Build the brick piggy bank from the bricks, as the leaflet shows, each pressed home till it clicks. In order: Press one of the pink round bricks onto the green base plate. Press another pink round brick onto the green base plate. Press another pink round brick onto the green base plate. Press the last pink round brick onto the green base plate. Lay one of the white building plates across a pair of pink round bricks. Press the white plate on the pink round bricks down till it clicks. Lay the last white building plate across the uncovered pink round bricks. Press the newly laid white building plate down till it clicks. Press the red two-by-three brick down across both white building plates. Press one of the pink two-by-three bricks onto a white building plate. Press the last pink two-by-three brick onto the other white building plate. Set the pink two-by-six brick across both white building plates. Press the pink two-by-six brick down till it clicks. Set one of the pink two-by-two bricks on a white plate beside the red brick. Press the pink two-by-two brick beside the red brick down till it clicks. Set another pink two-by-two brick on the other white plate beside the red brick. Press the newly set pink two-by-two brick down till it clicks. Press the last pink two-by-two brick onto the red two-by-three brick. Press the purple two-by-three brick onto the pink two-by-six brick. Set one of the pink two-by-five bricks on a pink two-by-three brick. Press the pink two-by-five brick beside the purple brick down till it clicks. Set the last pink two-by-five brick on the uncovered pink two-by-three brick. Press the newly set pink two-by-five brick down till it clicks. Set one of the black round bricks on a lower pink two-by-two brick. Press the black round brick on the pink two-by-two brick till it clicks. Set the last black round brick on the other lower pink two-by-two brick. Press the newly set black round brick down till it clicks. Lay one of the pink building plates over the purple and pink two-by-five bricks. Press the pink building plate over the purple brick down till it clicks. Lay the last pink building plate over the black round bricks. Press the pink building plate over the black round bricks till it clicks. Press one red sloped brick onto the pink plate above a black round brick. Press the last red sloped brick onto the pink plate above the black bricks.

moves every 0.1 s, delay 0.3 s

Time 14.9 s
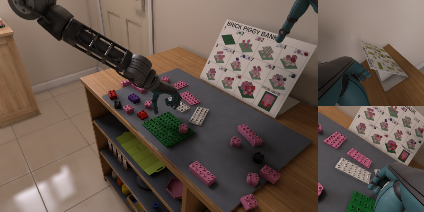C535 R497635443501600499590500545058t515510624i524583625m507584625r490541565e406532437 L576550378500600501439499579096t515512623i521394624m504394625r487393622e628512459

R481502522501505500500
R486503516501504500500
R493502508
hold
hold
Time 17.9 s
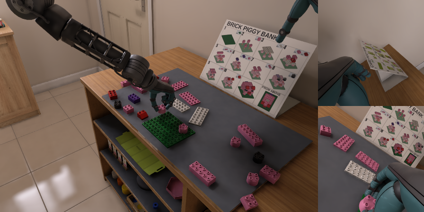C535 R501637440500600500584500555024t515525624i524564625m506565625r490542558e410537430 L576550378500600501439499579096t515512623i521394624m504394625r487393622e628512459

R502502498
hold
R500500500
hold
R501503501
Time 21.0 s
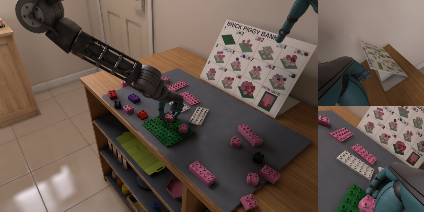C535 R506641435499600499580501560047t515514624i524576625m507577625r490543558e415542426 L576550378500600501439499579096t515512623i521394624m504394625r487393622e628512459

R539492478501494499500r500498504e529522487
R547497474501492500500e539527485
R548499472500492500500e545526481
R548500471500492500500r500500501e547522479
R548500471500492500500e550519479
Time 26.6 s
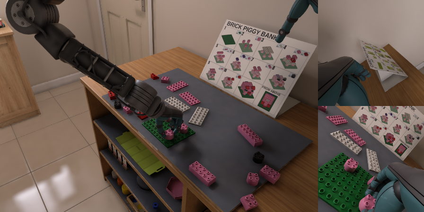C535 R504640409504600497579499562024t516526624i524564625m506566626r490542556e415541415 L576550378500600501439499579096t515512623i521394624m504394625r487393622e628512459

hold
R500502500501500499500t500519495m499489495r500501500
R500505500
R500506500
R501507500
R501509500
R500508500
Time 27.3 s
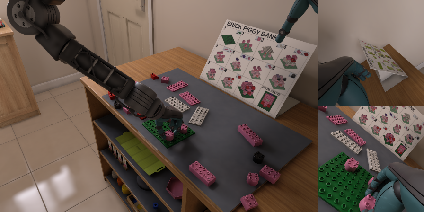C535 R504641410505600498579497562024t515525624i523564625m506565625r490543556e415542415 L576550378500600501439499579096t515512623i521394624m504394625r487393622e628512459

R500508500t501521494m500490497
hold
hold
R500509500499500500500
R500509500498500500500
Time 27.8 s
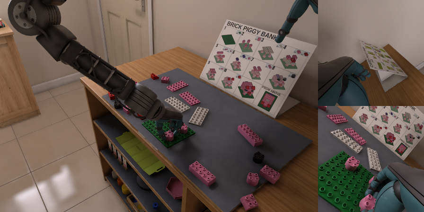C535 R504642409505600497579498562024t516525624i523564625m506565625r490543556e416542415 L575550378500600501439499579096t515512623i521394624m504394625r487393622e628512459

hold
R500509500
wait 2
Re503502495
Re502498481
R501509500e503495470
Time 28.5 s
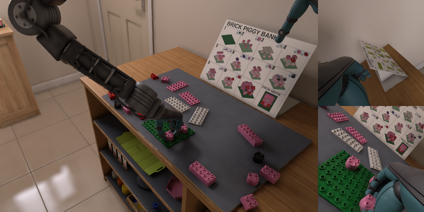C535 R504642409504600495579499562024t516526624i524564625m506565625r490543556e416542415 L575550378500600501439499579096t515512623i521394624m504394625r487393622e628512459

Re504494467
Re506494468
R500509501e508494470
Re509494472
Re511495473
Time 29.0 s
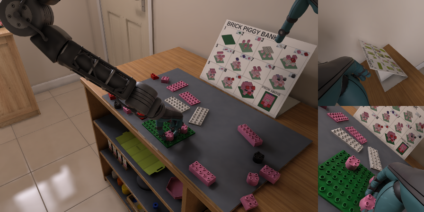C535 R504642409504600495579500562024t516525624i524564625m506565625r490543556e416539405 L575550378500600501439499579096t515512623i521394624m504394625r487393622e628512459

Re512495475
Re513496477
Re514496478
Re514497479
Re515497481
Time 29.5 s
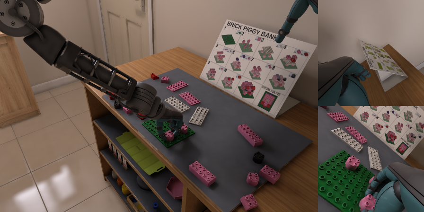C535 R504642409504600495579500562024t516525624i524564625m506565625r490543556e420533387 L575550378500600501439499579096t515512623i521394624m504394625r487393622e628512459

Re516497482
Re517497482
Re517498483
Re517498484
Re517498485
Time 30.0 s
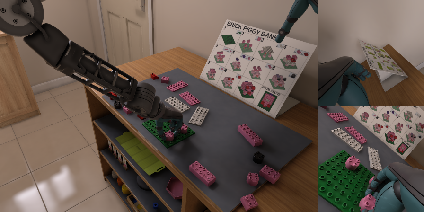C535 R504642409504600495579500561024t516525624i524564625m506565625r490543556e426530377 L575550378500600501439499579096t515512623i521394624m504394625r487393622e628512459

Re517499487
Re516500489
R500509501e515500490
Rt501517496i499494498m500492497e514501491
R499506501t500507499i500497500m500496499
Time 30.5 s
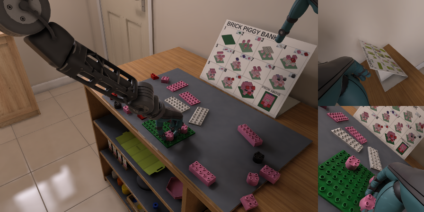C535 R504642409504600495579500561024t516525624i524564625m506565625r490543556e431527370 L575550378500600501439499579096t515512623i521394624m504394625r487393622e628512459

R499501500t500499500i500501500m500501500
R500500500t500497500i500503500m500503500
R500500500500500500500t500496500i500504500m500504500
R500497501t500486500i500516500m500517500r500498504
R500493501t499487500i500516500r500497506
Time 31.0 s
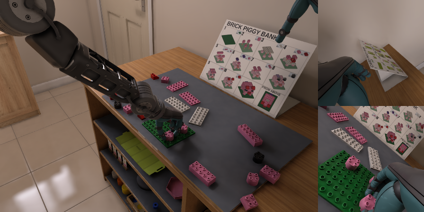C535 R504642409505600495579499562027t516524624i524565625m506566625r490543556e433526368 L576550378500600501439499579096t515512623i521394624m504394625r487393622e628512459

R504487498501505500500t499492500i500511500r500497507
R509482494501511500500r500499505
R515486489500519501500r500500504e477506523
R522495483500526501500i500501500e481517532
R527499480500530500500e485523538
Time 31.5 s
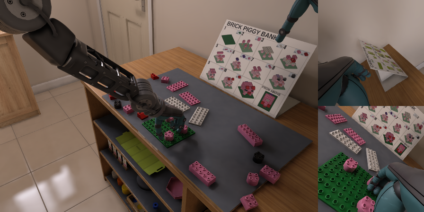C535 R506638409504600496582499557057t515511624i524582625m506583625r490540563e428525371 L576550378500600501439499579096t515512623i521394624m504394625r487393622e628512459

R527500478500532500500e490527542
R527501478501532500500e495529545
R527501478501532500500e502531547
R528501479500532500500e509532549
R528501479500532500500e517532550
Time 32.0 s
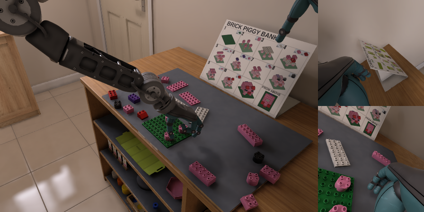C535 R518635399501600496600500510058t515511624i524583625m506584625r490540566e421537390 L576550378500600501439499579096t515512623i521394624m504394625r487393622e628512459

R528500479500532500500e524531549
R527500479500532500500e532529548
R528501479500532500500e539526545
R529500480500532500500e546523541
R530500480500532499500e550519531
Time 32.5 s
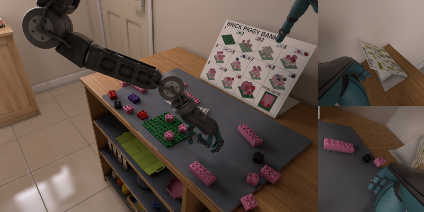C535 R532635387499600498588500452058t515511624i524583625m506584625r490540566e431553415 L576550378500600501439499579096t515512623i521394624m504394625r487393622e628512459

R530500481500531499500e549514512
R530499480500531500500e547510493
R530499479500531500500e547507481
R529499479500532499500e548503476
R528499480500531499500e550499474
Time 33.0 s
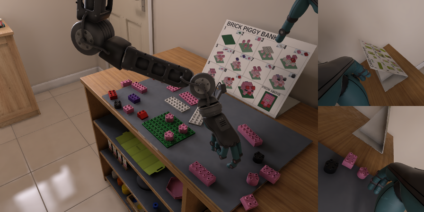C535 R547636377499600500545501411058t515511624i524583625m506584625r490540566e456562426 L576550378500600501439499579096t515512623i521394624m504394625r487393622e628512459

R525500482500528499500e548495476
R521502484500524500500e544494485
R513502490500515500500e530495494
R505501497500506500500
hold
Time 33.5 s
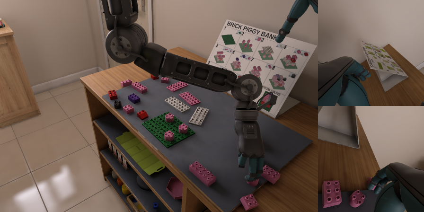C535 R562636366500600500490500401058t515511624i524583625m506584625r490540566e481561415 L576550378500600501439499579096t515512623i521394624m504394625r487393622e628512459

hold
hold
hold
hold
hold
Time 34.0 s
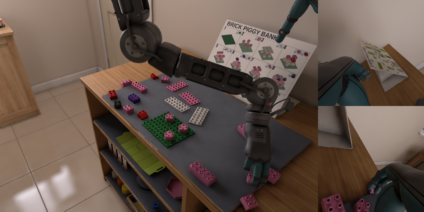C535 R564636364500600500480500402058t515511624i524583625m506584625r490540566e485560414 L576550378500600501439499579096t515512623i521394624m504394625r487393622e628512459

R500500501
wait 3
R501507499t500506500i500494500m501495500
R502513499
R502514499i500495500m500495500
R501512500t500504500i500495500m500495500e505498493
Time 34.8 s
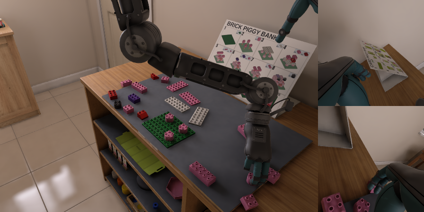C535 R564637364500600500480500402055t515512624i524582625m506583625r490540566e485560414 L576550378500600501439499579096t515512623i521394624m504394625r487393622e628512459

R500509500m500495500e503498491
R499505499t500504500i500496500m500495500e501499493
R500502500t500503500i500496500m500495500e501499496
R500501500t500504500i500496500m500495500e501500498
Rt500504500i500496500m500495500
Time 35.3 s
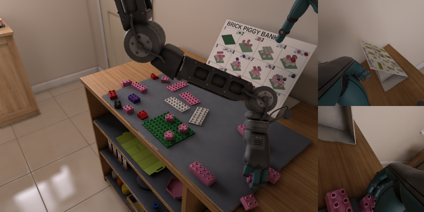C535 R564643364500600500480500402040t515519624i524574625m506574625r490540566e487559412 L576550378500600501439499579096t515512623i521394624m504394625r487393622e628512459

Ri500496500m500495500
Rt500504500i500496500m500495500
Rt500504500i500496500m500495500
Rt500499500i500496500m500500499
R500499500i500496500m500500499
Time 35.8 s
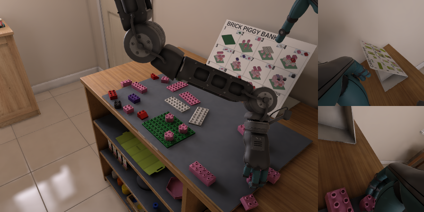C535 R564643364500600500480500402029t515523624i524567625m506567626r490540566e488559411 L576550378500600501439499579096t515512623i521394624m504394625r487393622e628512459

R500497500t500502500i499500500m500498499
R499492501t501512498i499498499m500494499r500500499
R496481503500497500500t501518496i499496498m500492498r500500497
R491472508500493500500t501516496i499494498
R477473519500490501500m499491497r500500497
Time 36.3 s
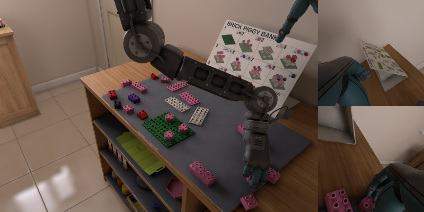C535 R564641364500600500480500402026t515524624i523565625m506566625r490540565e486559411 L576550378500600501439499579096t515512623i521394624m504394625r487393622e628512459

R464480531500488500500t501516496i499493498m499490496r500500497
R455490538500486500500t501518495i499492498m499489496
R452497541500485500500t501520495i499491498m500488496r500500497
R452500541500486500500m500489496
R451501541500486500500r500501497
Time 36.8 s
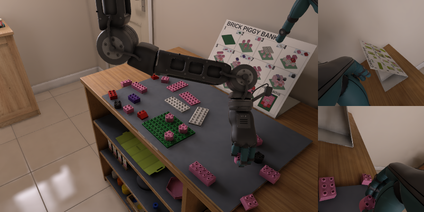C535 R550630376500600500500500400024t515525624i523564625m506565625r490540561e461562416 L576550378500600501439499579096t515512623i521394624m504394625r487393622e628512459

R452501541500486500500t501520494
R452500541500486500500e448476500
R453500541500486500500r500501499e452473496
R452500541500486501500e457471496
R453501542500486500500e461470496
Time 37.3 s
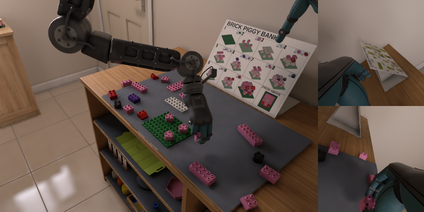C535 R523630399500600500527500404024t515526624i524564625m506565626r490541557e429552420 L576550378500600501439499579096t515512623i521394624m504394625r487393622e628512459

R454502540500486500500e467470495
R459508535501487500500e476476495
R467515529501489500500e486485498
R479521518500492500500e496496500
R491522508500494500500
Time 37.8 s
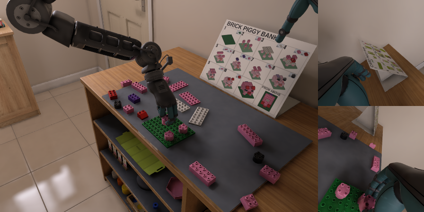C535 R498631420500600500551500414024t515526624i524564625m506565626r490542556e410537417 L576550378500600501439499579096t515512623i521394624m504394625r487393622e628512459

R498515502
hold
hold
hold
hold
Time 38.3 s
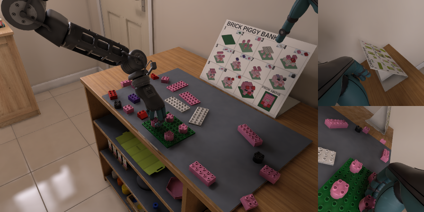C535 R492639425500600500559500419024t515526624i524564625m506565626r490542556e410537417 L576550378500600501439499579096t515512623i521394624m504394625r487393622e628512459

hold
R502502500498498501500
R503504501496496502500t500519495m499488495r500501499
R502503501497497501500
hold
R500500500
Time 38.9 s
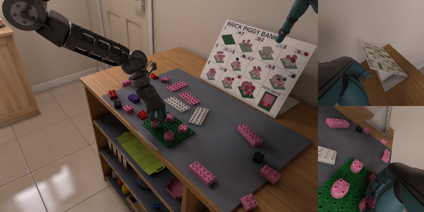C535 R493640425499600497561499421024t515526624i524564625m506565626r490542556e411538418 L576550378500600501439499579096t515512623i521394624m504394625r487393622e628512459

hold
hold
hold
R500502500501500501500
R500505501502500501500
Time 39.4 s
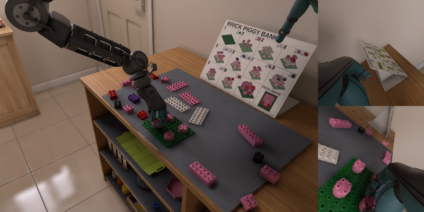C535 R493640425499600496562498422024t515525624i524564625m506565625r490543555e411538418 L576550378500600501439499579096t515512623i521394624m504394625r487393622e628512459

R500506500
R500507500500500500500
R500509501
R500509500
hold
Rt503521494m500490497
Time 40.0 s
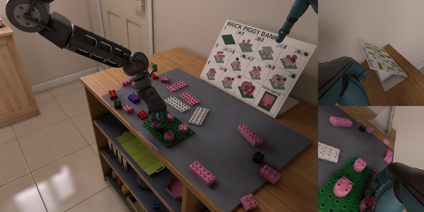C535 R493642425498600497562499421024t514525624i523563625m506565625r490543555e412539419 L576550378500600501439499579096t515512623i521394624m504394625r487393622e628512459

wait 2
R499504500t501511498i499496499m500495499
R499501500t500500501i500499500m500499500
R500500500t500498500i500502500m500502500
R499500500t500496500i500504500m500504500
R499497500t500491499i500513500m500512500r500499503
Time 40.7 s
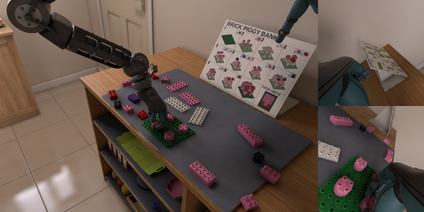C535 R493642425498600498562500421024t514524624i523563625m505565625r490543555e411539419 L576550378500600501439499579096t515512623i521394624m504394625r487393622e628512459

R500493500t500491500i500514500m500512500r500498506
R501488500t501496500i500510500m501508500r500497507
R500484500i500503500r500499506
R499483500r500500504
R500484500r500500503
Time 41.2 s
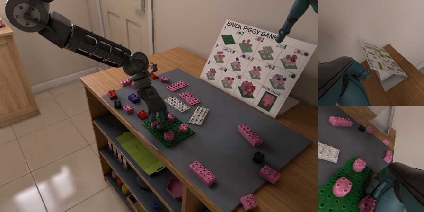C535 R493640425498600498562499421047t514514624i524577625m505577625r490541560e410538418 L576550378500600501439499579096t515512623i521394624m504394625r487393622e628512459

R501490501
R500497500
hold
hold
Ri500501500
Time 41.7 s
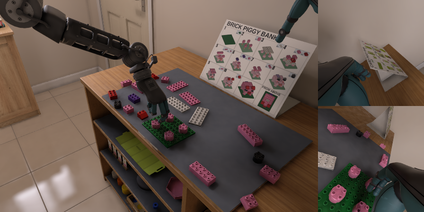C535 R493633426498600498562500421048t515515624i524578625m506578625r490540566e408535417 L576550378500600501439499579096t515512623i521394624m504394625r487393622e628512459

Rt500497500i499505501m500496498
Rt500489501i497513502m499480488
Rt500480500i495520500m499468468
Rt500478498i494518498m500474459
Rt500484498i495514497m501487469
Rm501497482
hold
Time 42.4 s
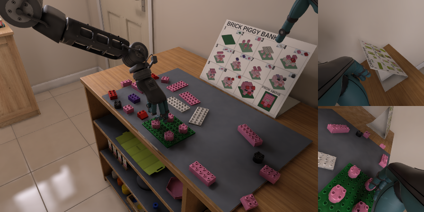C535 R493633425498600498562499421058t515500625i520596626m505550601r490540566e408535417 L576550378500600501439499579096t515512623i521394624m504394625r487393622e628512459

Ri499500500m500500496
R502500501t500510501i499494502
R513499504500496500500t500516501i499488502
R526498509500492499500t500514498i500488501
R540499513500488499500t500510493i500489496e518519502
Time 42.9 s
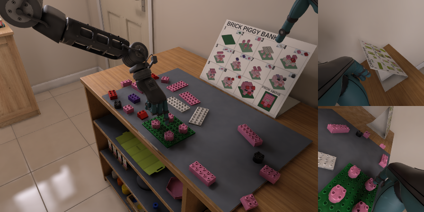C535 R493633425498600497562499421071t515489623i515606624m506543575r490540566e408535417 L576550378500600501439499579096t515512623i521394624m504394625r487393622e628512459

R549500516501485499500t500511486i500490490e525524501
R555499518501483499500t501510485i501487483e529525502
R554501519501483499500t500505491i501490486e532524502
R548506517501484499500t500504495i500497492e532522500
R539512513501486499500t500501500i500501501e529518498
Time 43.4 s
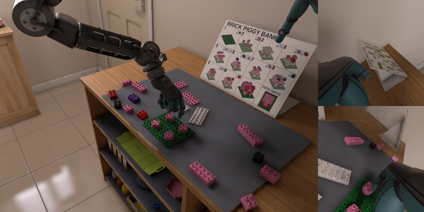C535 R512633432499600498576499436037t515512614i515584618m506543574r490540566e419546419 L576550378500600501439499579096t515512623i521394624m504394625r487393622e628512459

R524518508501490499500t501506498i501497499m500500498r500500499
R511520503501493499500t500501499i500497499m500500499r500500501
R502513501t500505498i501493497m500500498r500500498
Rt500498500i500501500m500500501r500500501
hold
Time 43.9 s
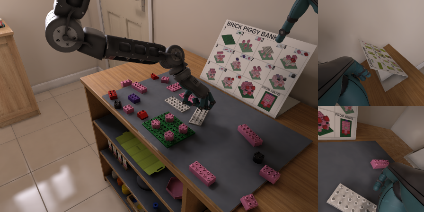C535 R533639439501600499590499457026t516519607i516576608m506544573r490540565e433554419 L576550378500600501439499579096t515512623i521394624m504394625r487393622e628512459

Rr500500501
hold
hold
hold
hold
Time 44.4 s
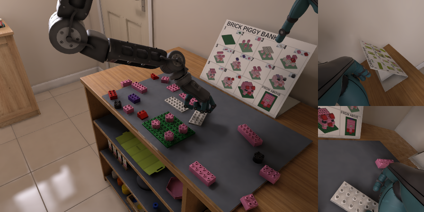C535 R533641439501600499591498458027t516517607i516576607m506543574r490540566e433554418 L576550378500600501439499579096t515512623i521394624m504394625r487393622e628512459

hold
R501507501t500501500i500499500
R501513501t500505499i500496499m500500499r500500499
R501515501t500502500i500499500m500500501r499500500
R500514500t500505499i500496499m500500499r500500499
R500510500t500499500i500501501m500500501r500500501
R500506500
R500503500
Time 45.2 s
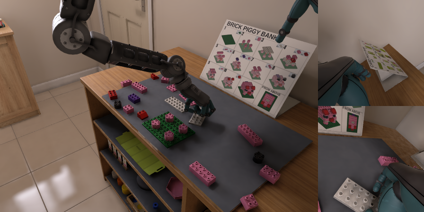C535 R533647440501600499591498458022t516521606i517573607m506543574r490540566e436556420 L576550378500600501439499579096t515512623i521394624m504394625r487393622e628512459

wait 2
Rt501504500i501495500
hold
Ri500495500
Rt500499500i499500500
Rt500501499i500498499m500500499r500500499
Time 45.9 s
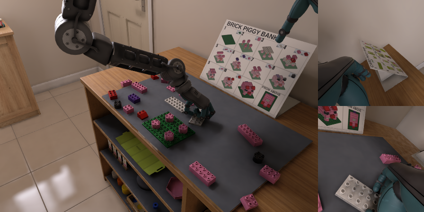C535 R533648440502600499591498458021t517522606i517571607m506543575r490540566e436556421 L576550378500600501439499579096t515512623i521394624m504394625r487393622e628512459

Rt501504499i501496498m500500497r500500497
hold
Rt500501500i500498500m500500497r500500497
R500498500t500502499i500497499m500500497r500500497
R500495500i500496499m500500497r500500497
R499488499500494500500t500501499i500497499m500500497r500500497
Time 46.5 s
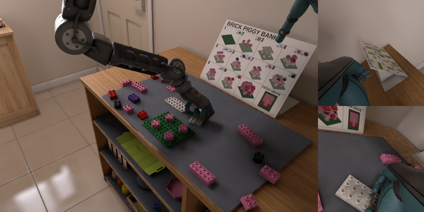C535 R533648440501600499591498458019t517522606i517570607m506544572r490540564e436556421 L576550378500600501439499579096t515512623i521394624m504394625r487393622e628512459

R496479497500483500500m500500497r500501498
R490476491500474500500e489485451
R482481487500470500500e489479441
R476488484500469500500t500502500r500501499e493475441
R473495483500469500500i501496499m500501498e498472443
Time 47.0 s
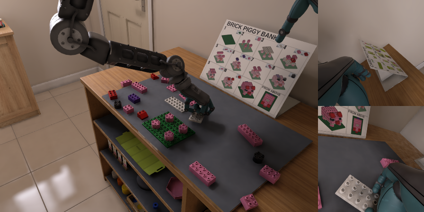C535 R533643439501600499595498469019t517523606i517570608m506544568r490541560e434554415 L576550378500600501439499579096t515512623i521394624m504394625r487393622e628512459

R473499481500469499500t500503499i501495498r500501498
R473501481500468500500t500504498i501495498m500501498r500501498
R475503482500471500500t500505498i501494498m500500498
R480507484501475500500e523477462
R486507490501483500500m500500499r500500499e521485474
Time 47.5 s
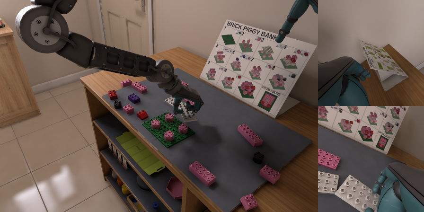C535 R519637430502600499595498531020t517522607i517570607m506545565r490542558e433537379 L576550378500600501439499579096t515512623i521394624m504394625r487393622e628512459

R494504495500493500500e512493487
R498502499500498501500t500504498i500495498e505498496
Rt500502499i500497499
Rt500501499i500498499m500500501r500500501
Rm500500502r500499502
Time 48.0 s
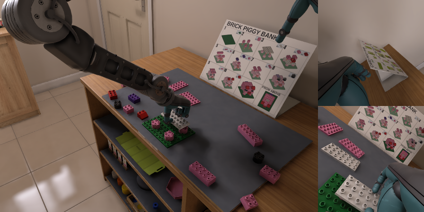C535 R511639424503600500581498559020t517523607i517570608m506545563r490543556e440530368 L576550378500600501439499579096t515512623i521394624m504394625r487393622e628512459

Rm500499503r500499503
R500502498501499502500
R500503497501498503500
R501502498
hold
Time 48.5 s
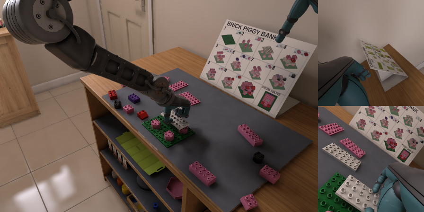C535 R511639424502600500580498560019t517523606i517570608m506544566r490542558e442530367 L576550378500600501439499579096t515512623i521394624m504394625r487393622e628512459

hold
hold
hold
hold
R500502499501500498500
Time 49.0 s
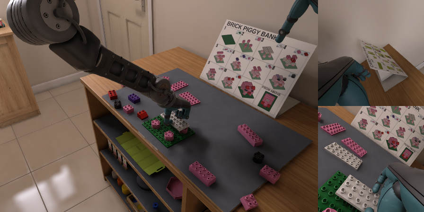C535 R511640423499600501579500561019t517523606i517570608m506544566r490542559e444530366 L576550378500600501439499579096t515512623i521394624m504394625r487393622e628512459

R500504499501500497500
R499504499500500499500
Rm500500501
Ri501496500m500501500
R500502500500500501500t500502499i501495499m500501499r500500499
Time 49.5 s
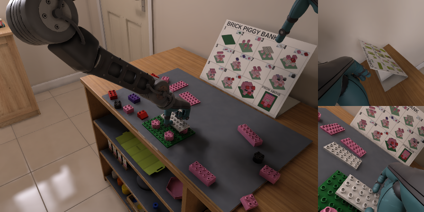C535 R511641423502600502579497561019t517523606i517571607m506544566r490542559e443530366 L576550378500600501439499579096t515512623i521394624m504394625r487393622e628512459

Rt500503500m500501498r500501498
Ri501494498m500500497
Rt500504499r500501498
hold
hold
R499501500
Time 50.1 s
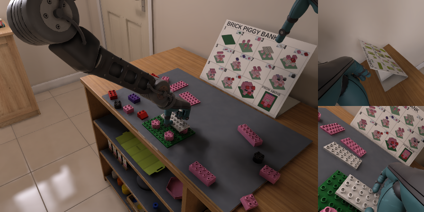C535 R511641423501600502579498561020t517523606i517570607m506545564r490543557e444530366 L576550378500600501439499579096t515512623i521394624m504394625r487393622e628512459

R500499500
R500498500
R500497500i501495499
Rt499501499i500497499
Rm500500501r500499501
Ri500497499m500500502r500499502
